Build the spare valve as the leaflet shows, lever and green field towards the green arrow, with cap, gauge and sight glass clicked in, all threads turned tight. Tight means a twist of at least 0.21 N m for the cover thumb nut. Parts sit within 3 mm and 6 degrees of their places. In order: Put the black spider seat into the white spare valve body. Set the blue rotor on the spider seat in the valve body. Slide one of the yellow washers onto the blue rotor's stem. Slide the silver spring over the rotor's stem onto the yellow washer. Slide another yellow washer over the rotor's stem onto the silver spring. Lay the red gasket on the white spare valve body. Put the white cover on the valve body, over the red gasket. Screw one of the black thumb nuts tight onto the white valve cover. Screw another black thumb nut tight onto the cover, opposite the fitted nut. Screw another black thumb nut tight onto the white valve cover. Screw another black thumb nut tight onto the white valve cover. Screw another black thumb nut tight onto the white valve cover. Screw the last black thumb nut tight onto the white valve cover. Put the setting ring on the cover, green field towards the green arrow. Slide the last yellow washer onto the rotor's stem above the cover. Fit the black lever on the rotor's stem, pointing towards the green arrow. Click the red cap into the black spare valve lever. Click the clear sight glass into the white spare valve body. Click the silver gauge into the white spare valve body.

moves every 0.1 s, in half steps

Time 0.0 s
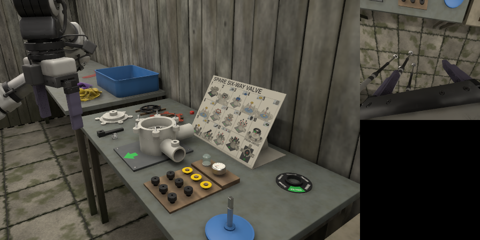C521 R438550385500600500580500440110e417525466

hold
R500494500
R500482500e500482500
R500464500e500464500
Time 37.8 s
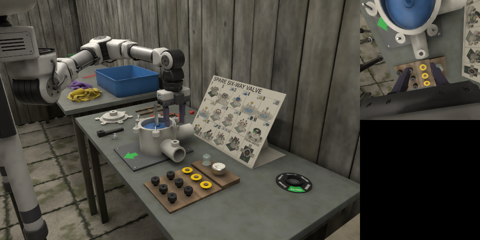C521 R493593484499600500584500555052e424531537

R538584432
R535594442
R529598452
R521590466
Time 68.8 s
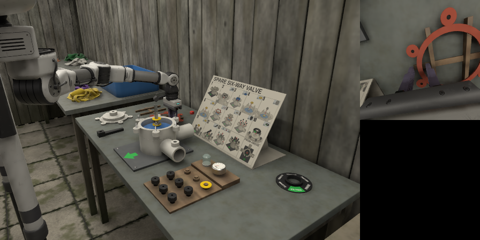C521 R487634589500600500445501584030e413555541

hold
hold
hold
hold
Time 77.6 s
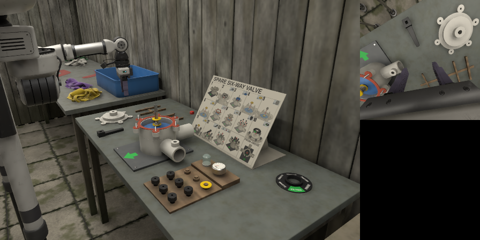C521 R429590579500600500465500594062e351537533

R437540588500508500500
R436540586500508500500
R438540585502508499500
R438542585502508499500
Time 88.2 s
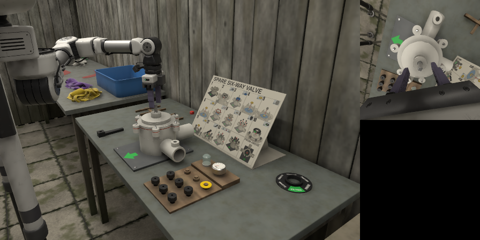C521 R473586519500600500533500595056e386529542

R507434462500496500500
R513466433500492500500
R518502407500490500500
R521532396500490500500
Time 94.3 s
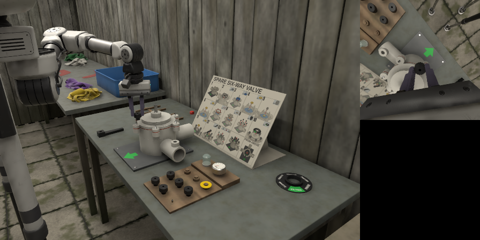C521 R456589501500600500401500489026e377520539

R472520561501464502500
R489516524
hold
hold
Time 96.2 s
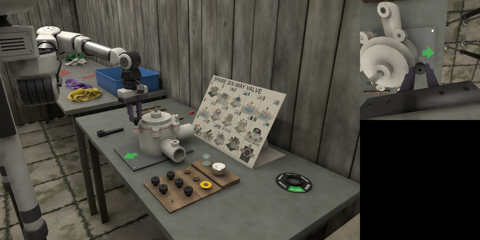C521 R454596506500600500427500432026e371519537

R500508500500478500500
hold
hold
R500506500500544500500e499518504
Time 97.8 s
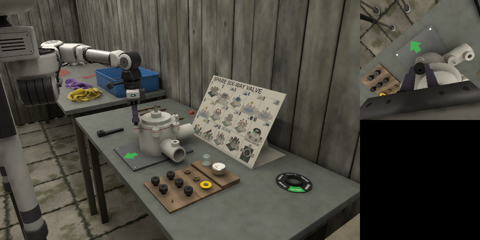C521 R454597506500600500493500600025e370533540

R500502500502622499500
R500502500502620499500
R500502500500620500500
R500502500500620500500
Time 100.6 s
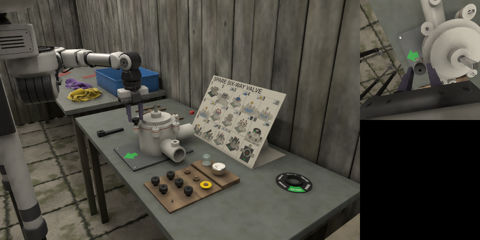C521 R454597506500600500584500554034e371538541

R500498500500382500500
R500498500500380500500
R500500500499380498500
R500500500500380500500
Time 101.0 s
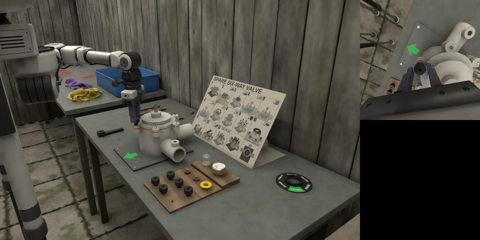C521 R454597506500600500516500599034e371534541

R500500500500382500500
R500500500500382500500
R500500500500382500500
R500500500500380500500
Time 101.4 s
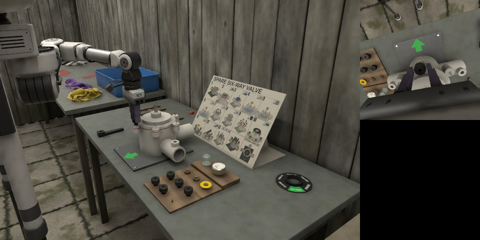C521 R454597506500600500438500579034e371530540

R500500500500380500500e498484494
R500500500499382498500
R500500500500382500500
R500498500500382500500
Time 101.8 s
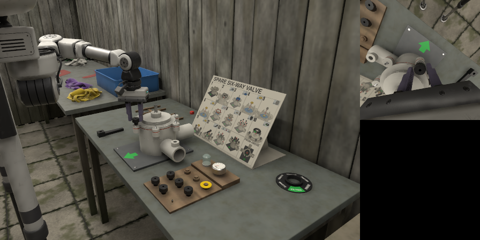C521 R454597506500600500400500507034e370526539

R500500500500380500482
R500500500500380500500e500474494
R500500500500388500500
R500500500500428500500
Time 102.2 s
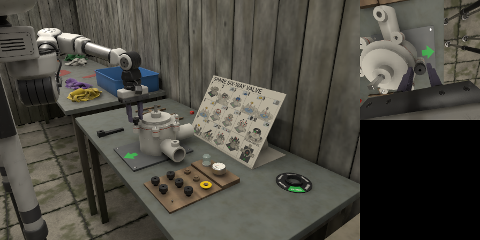C521 R454597506500600500421500438034e371520537

hold
hold
R500500500500500500500
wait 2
R500500500500546500500
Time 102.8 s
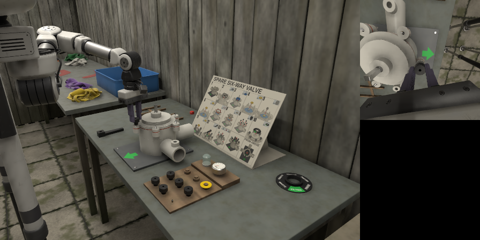C521 R454597506500600500436501423025e371519537

R500500500500592500500
R500500500500616500500e497536509
R500500500500618500500
R500500500500620500500
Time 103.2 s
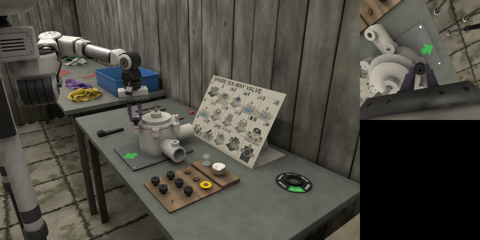C521 R454597506500600500404500473025e371524538

R500500500500620500500
R500500500500620500500
R500500500500618500500
R500500500500618500500
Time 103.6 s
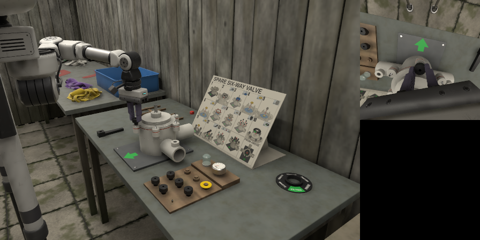C521 R454597506500600500422500562025e370529539

R500500500500620500500
R500500500500620500500
R500500500500618500500
R500500500500618500500
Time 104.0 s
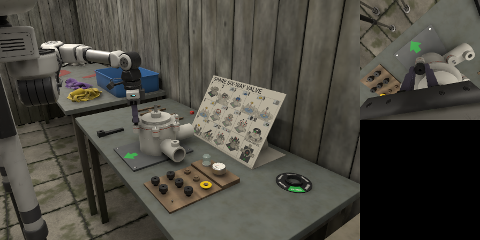C521 R454597506500600500494500600025e370533540

R500500500500620500500e501524504
R500500500500620500500
R500500500500620500500
R500500500500618500500
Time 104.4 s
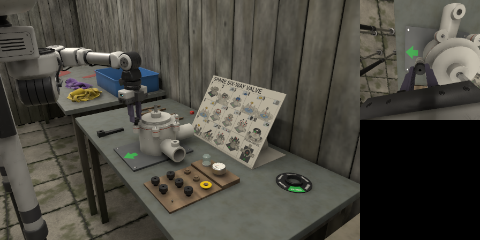C521 R454597506500600500570500571025e370538541

R500500500502618499500
R500500500502620499500
R500500500500620500500
R500500500500620500500e499520502
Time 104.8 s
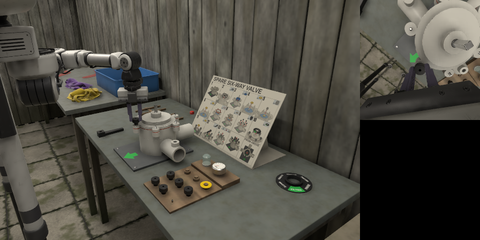C521 R454597506500600500600500496025e371541541

R500500500500618500500
R500500500500618500500
R500500500500618500500
R500500500500620500500
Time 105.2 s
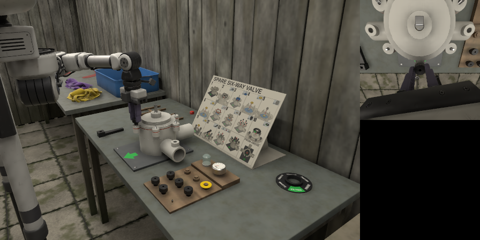C521 R454597506500600500564500424025e371544541

R500498500500620500510
R500498500500620500509
R500498500500604500500
R500500500500526500500e501510502
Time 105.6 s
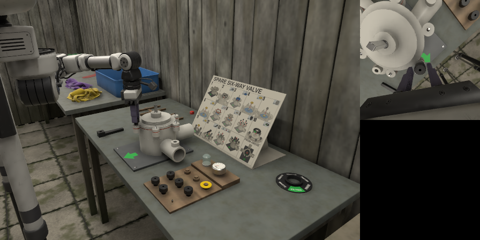C521 R454597506500600500489500401035e371546541

R500502500500440500500
R500500500500392500500
R500500500500382500500
R500500500500380500500
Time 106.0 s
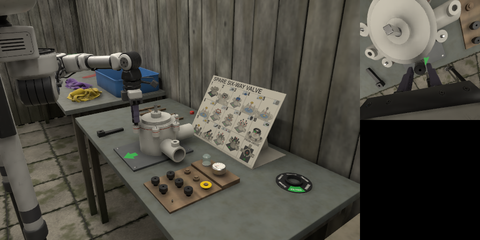C521 R454597506500600500535500406034e371545541

R500500500500380500500
R500500500500382500500e500492500
R500500500499382498500
R500500500499380498500
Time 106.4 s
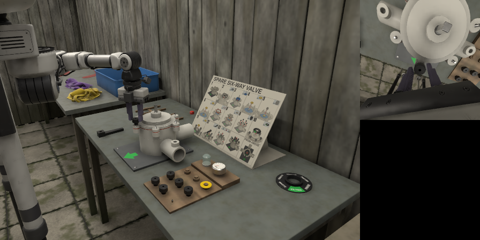C521 R454597506500600500596500473034e371542541

R500500500500380500500
R500500500500382500500
R500500500500382500500
R500500500500380500500
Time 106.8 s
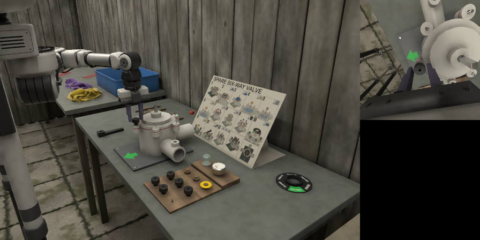C521 R454597506500600500584500554034e371539541

R500500500500380500500
R500500500500382500500
R500500500499382498500
R500500500499382498500
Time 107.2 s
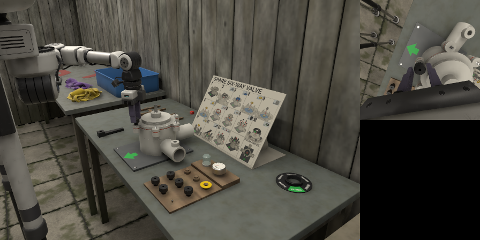C521 R454597506500600500517500599034e371535541

R500500500500380500500
R499500498500380500500
R500500500500382500500
R500500500500382500500
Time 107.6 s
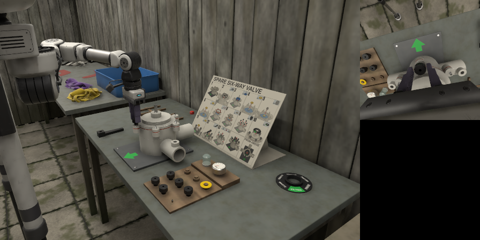C521 R454597506500600500438500579034e371530540

R500500500500380500500
R500500500500380500500e498482494
R500500500500382500500
R500498500500382500500
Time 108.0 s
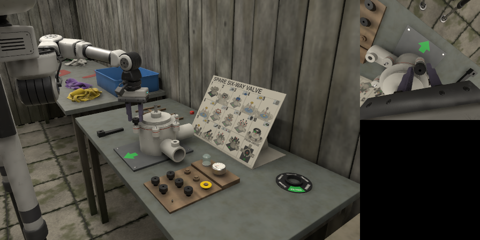C521 R454597506500600500400500507034e371526539

R500498500499382498482
R500500500500380500500e500476494
R500500500500388500500
R500500500500428500500
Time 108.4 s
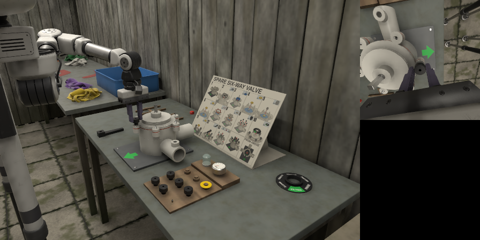C521 R454597506500600500427500432027e371520537

R500500500500470500500
hold
hold
hold
hold
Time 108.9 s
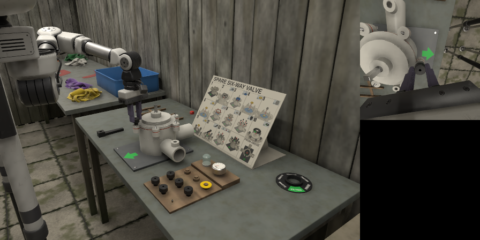C521 R454597506500600500437500423027e371519537

R500500500500548500500
R500500500500594500500
R500500500500616500500
R500500500500618500500
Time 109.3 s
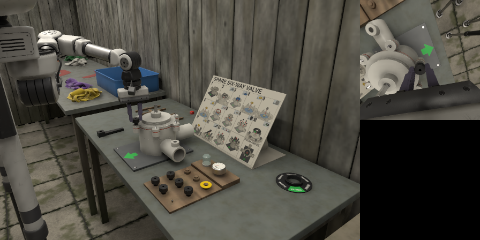C521 R454597506500600500404500473026e371523538

R500500500500620500500e498532509
R500500500500620500500
R500500500500618500500
R500500500500618500500
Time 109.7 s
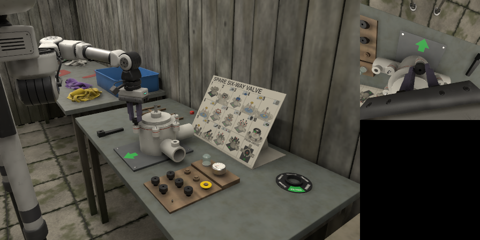C521 R454597506500600500416500554026e370528539

R500500500500620500500
R500500500500620500500
R500500500500618500500e499528504
R500500500500618500500
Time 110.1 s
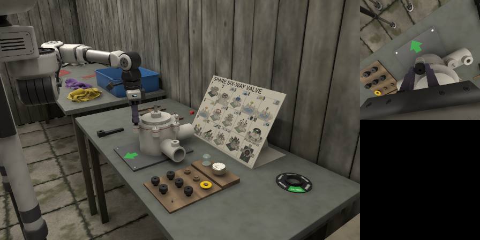C521 R454597506500600500473500596026e370533540

R500500500500620500500
R500500500500620500500
R500500500500620500500
R500500500500618500500
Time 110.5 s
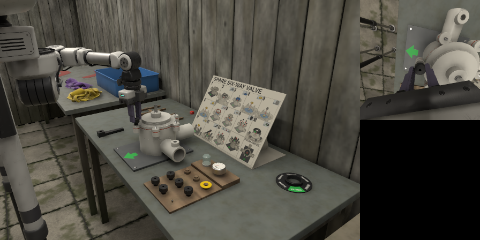C521 R454597506500600500562500578026e370537541

R500500500500618500500
R500500500500620500500
R500500500500620500500
R500500500500618500500
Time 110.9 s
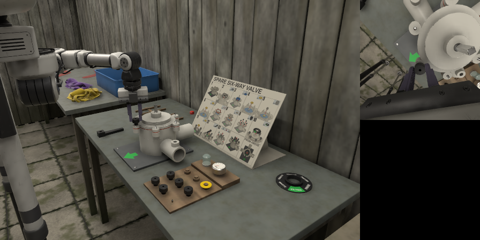C521 R454597506500600500600500506026e371540541

R500498500500618500500e501518502
R500498500500620500500
R500498500500620500500
R500498500500618500500
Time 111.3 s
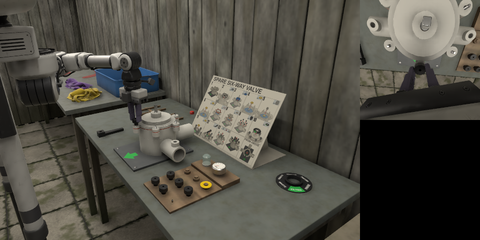C521 R454597506500600500572500430026e371544541

R500498500500618500500
R500498500500620500510
R500498500500620500507
R500498500500604500500
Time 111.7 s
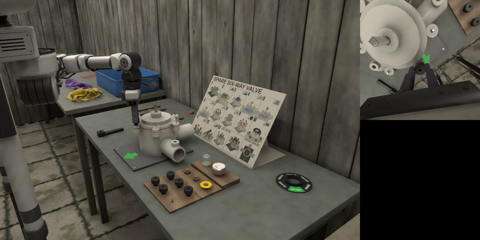C521 R454597506500600500507500400026e371546541

R500498500500526500500
R500498500500440500500e498498501
R500500500500392500500
R500502500500382500500
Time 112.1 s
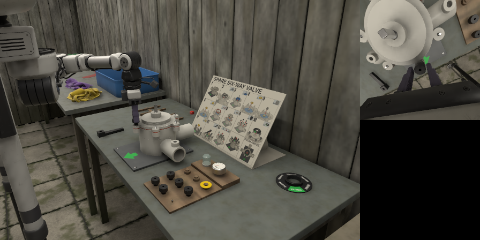C521 R454597506500600500535500406033e371546541

R500500500500382500500
R500500500500380500500e500492500
R498500501500380500500
R500500500500382500500
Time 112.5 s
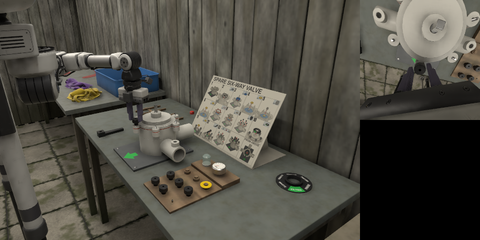C521 R454597506500600500593500464033e371543541

R500500500500382500500
R500500500499380498500
R500500500499380498500
R500500500500382500500
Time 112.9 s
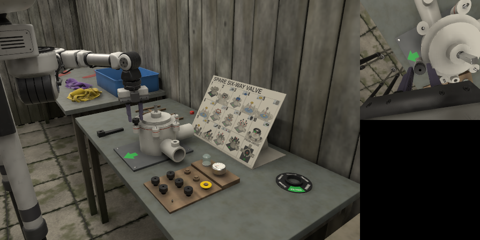C521 R454597506500600500589500545033e370540541

R500500500500382500500
R500500500500382500500
R500500500500380500500
R500500500500380500500
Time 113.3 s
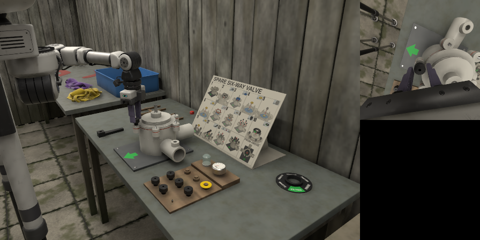C521 R454597506500600500527500596033e371536541

R499500498500380500500
R500500500500382500500
R500500500499382498500e496486495
R500500500500382500500
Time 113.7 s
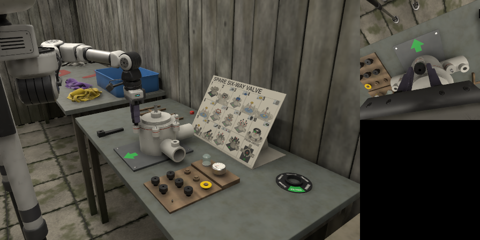C521 R454597506500600500447500585033e370532540

R500500500500380500500
R500498500500380500500
R500500500500382500500e499482496
R500500500500382500500
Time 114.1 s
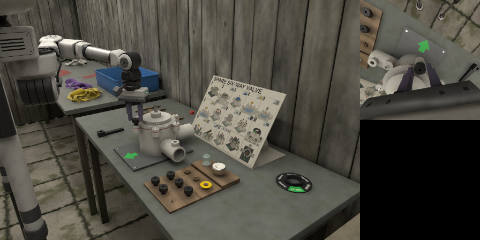C521 R454597506500600500402500517033e370527539

R500500500500382500500
R500500500500380500482
R500500500500380500500e501478496
R500500500500388500500
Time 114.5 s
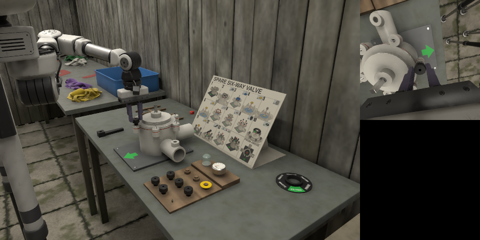C521 R454597506500600500421500438027e371522538

R500500500500428500500
R500500500500470500500
hold
hold
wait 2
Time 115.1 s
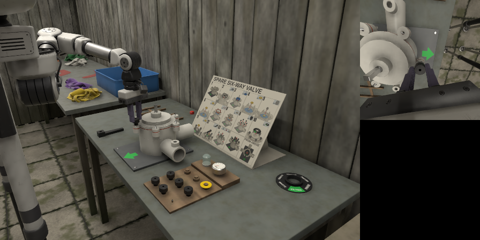C521 R454597506500600500437500422027e371520537

R500500500500548500500
R500500500500594500500
R500500500500618500500
R500500500500618500500
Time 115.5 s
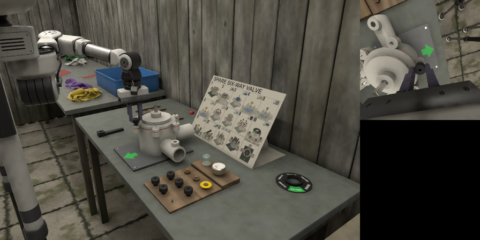C521 R454597506500600500411500454027e371523538

R500500500500618500500
R500500500500618500500e498532507
R500500500500620500500
R500500500500620500500
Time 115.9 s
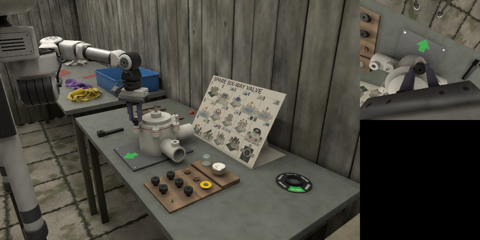C521 R454597506500600500411500545027e370529539

R500500500500620500500
R500500500500618500500
R500500500500618500500
R500500500500618500500
